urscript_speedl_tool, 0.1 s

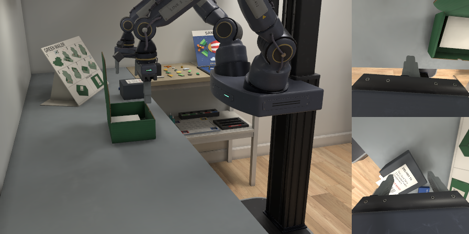R -241 403 1839, -7 100 0, -98 -7 17, 82. L -95 353 1198, 0 100 0, -22 0 98, 0. Base. Camera 530, 0 33 95, 100 2 0

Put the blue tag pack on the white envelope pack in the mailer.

speedl(in_tool([-0.222, 0.089, 0.051, 0.09, 0.06, 0.23]), a=5) # right
rq_move(64) # right
speedl(in_tool([0.000, 0.000, 0.000, 0.00, 0.00, 0.00]), a=5) # left
rq_move(251) # left
set_base([0.000, 0.000, 0.00])
